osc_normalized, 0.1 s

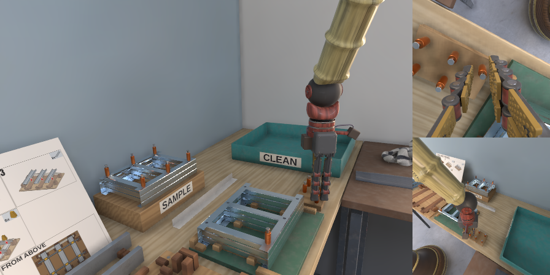R 219 -598 41, 0 1 -100, -16 99 1, 22. Base. Camera 341 145 431, 23 -93 -30, -97 -22 -7

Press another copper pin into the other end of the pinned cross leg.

[0.002, 0.003, -0.003, 0.000, 0.000, 0.000, 0.66, 0.000, 0.000, 0.000]
